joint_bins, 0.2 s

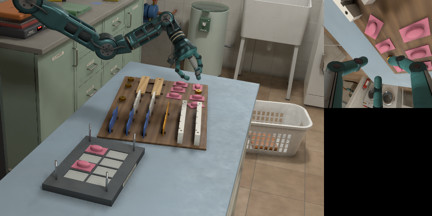R joints -8 51 70 -43 -87 -98, 729 2 120, 47 0 -88, -23 97 -12, 50, tips 0 -33 152, 29 17 153, -29 17 153. Torso joints 626. Base. Camera 374 -1712 800, 12 89 -44, 99 -10 8

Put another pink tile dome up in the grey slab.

118 134 118 140 140 81 85 128 128 128 128 128 128 128 128 128 128 128 128 128
